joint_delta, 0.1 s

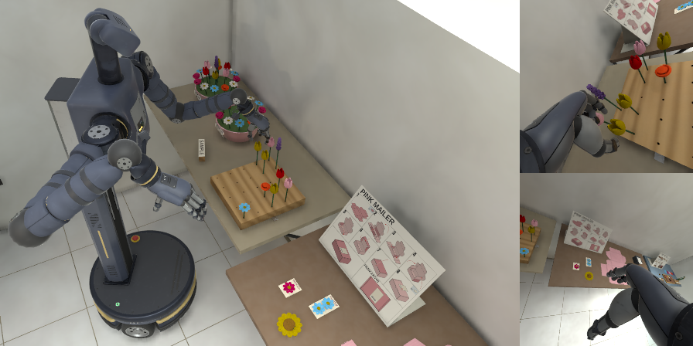R joints 93 107 -50 120 -79 91 -163, 329 -460 496, 0 0 -100, 100 0 0, 96, tips 15 -12 123, 21 106 124, 4 106 125, -13 107 122, -28 104 102. L joints 18 21 -6 106 26 -83 -2, 555 246 152, 0 0 -100, -97 26 0, 34, tips 15 -13 124, 15 -80 125, 6 -44 74, -10 -40 66, -21 -39 60. Torso joints 818. Base. Camera 486 -1147 1321, 4 71 -70, 100 0 7

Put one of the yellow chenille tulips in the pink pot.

Rt500500500 L486495495483492530494492t500495500i500505500m500500499l500500500 B500500500
